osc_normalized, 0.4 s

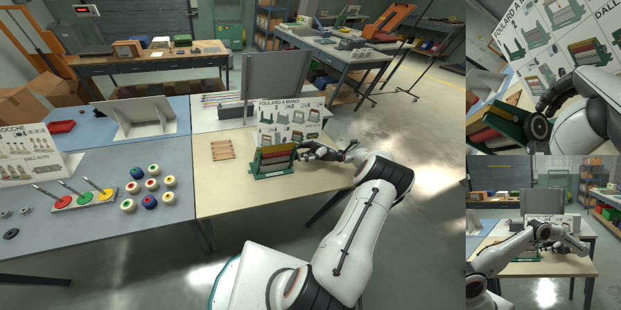R 675 28 911, -52 83 -20, 85 49 -18, 53, tips 21 30 176, 34 103 178, 9 105 178, -14 60 79, -31 59 72. Base. Camera 17 181 1542, 63 22 -74, 32 -95 0

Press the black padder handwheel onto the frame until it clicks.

[0.061, -0.133, 0.050, 0.000, 0.000, 0.000, 0.03, 0.003, -0.023, 0.000, 0.000, 0.015, 0.000, 0.000, 0.010, -0.001, 0.001, -0.016, 0.054, -0.001, -0.013, 0.036, 0.000, 0.000, 0.000]
